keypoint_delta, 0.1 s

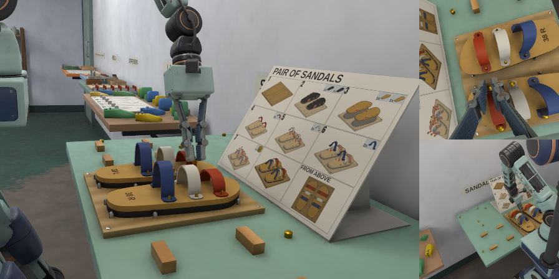R -20 208 747, 15 94 -31, -91 0 -42, 11. Base. Camera 283, 1 23 97, 100 -5 0

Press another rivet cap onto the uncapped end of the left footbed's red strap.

R499504502488500494509500504
